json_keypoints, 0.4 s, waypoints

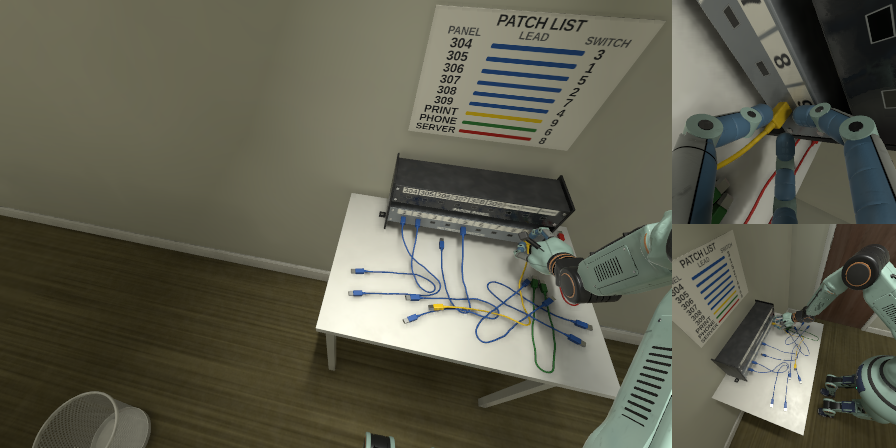R 613 -209 89, 81 -1 -58, 29 -85 43, 21, tips 0 -20 147, 15 9 146, -16 10 146. Base. Camera 47 226 758, 61 13 -79, 21 -98 0
{"arm": {"points": [515.1, -207.4, 158.8, 606.6, -191.5, 80.0, 618.8, -226.8, 97.9], "thumb": [0.0, -19.8, 146.7], "index": [15.1, 9.0, 146.5], "middle": [-15.6, 10.5, 146.1]}, "base": [0.0, 0.0, 0.000]}

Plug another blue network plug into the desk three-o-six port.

{"arm": {"points": [481.4, -190.8, 184.5, 572.1, -173.2, 104.6, 585.5, -212.2, 124.4], "thumb": [0.0, -21.6, 146.9], "index": [17.4, 10.5, 146.6], "middle": [-18.0, 10.6, 146.2]}, "base": [-0.1, 0.0, 0.000]}
